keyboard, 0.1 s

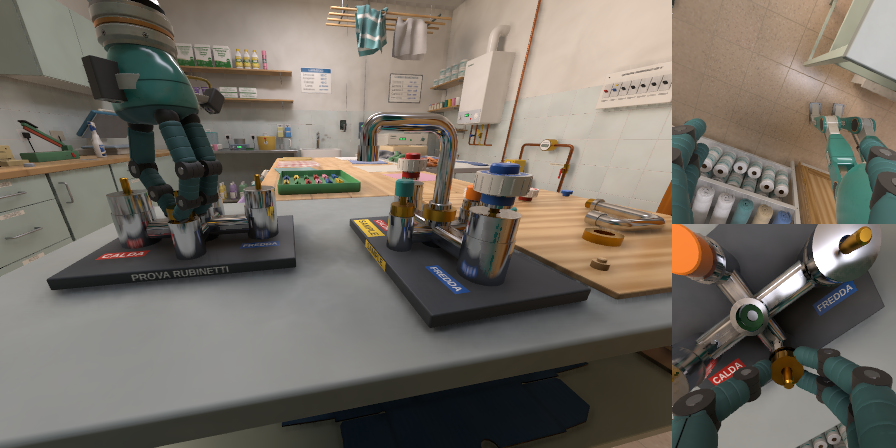R -179 71 261, 4 100 -4, 93 -5 -37, 16, tips 0 -17 145, 12 16 146, -12 16 146. L -428 -105 -112, 0 100 0, 87 0 50, 126, tips 0 75 145, 12 -74 147, -12 -74 147. Base. Head -30 20. Camera 1011, 0 34 94, 100 0 0

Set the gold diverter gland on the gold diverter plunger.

R> r1 w1 e12 x14
